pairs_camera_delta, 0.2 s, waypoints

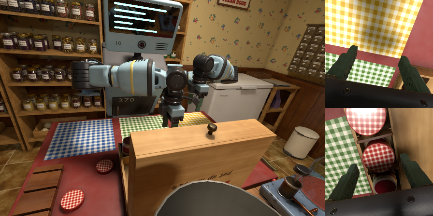R 24 86 610, -10 88 46, 32 46 -82, 70. L 157 -13 785, -12 89 45, 34 46 -82, 70. Base. Camera 468, 11 -89 -45

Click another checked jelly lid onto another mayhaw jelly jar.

R: position x=-16 y=-12 z=-16 rotation rx=-0.4 ry=-0.5 rz=-0.2 | L: position x=+0 y=+0 z=-1 rotation rx=+0.1 ry=+0.2 rz=+0.3 | base forward=+0 left=+0 turn_left=+0.0
